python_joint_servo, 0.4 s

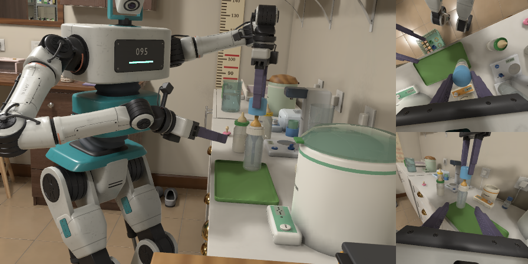R joints 43 47 -56 119 -85 35 -35, 414 33 140, 17 93 -32, 98 -17 0, 80. L joints 111 45 -91 100 -73 101 -101, 448 214 220, 0 0 -100, -39 92 0, 54. Torso joints 312. Base. Camera 1126 -909 453, -61 75 -25, 77 64 6
right.servo_j([0.743, 0.821, -0.986, 2.085, -1.488, 0.612, -0.616])
right.gripper.move(0.080)
left.servo_j([1.931, 0.786, -1.593, 1.743, -1.281, 1.757, -1.760])
left.gripper.move(0.054)
torso.move(0.312)
base.move(0.000, 0.000, 0.000)

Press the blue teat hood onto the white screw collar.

left.servo_j([1.889, 0.811, -1.645, 1.795, -1.322, 1.671, -1.756])
left.gripper.move(0.046)
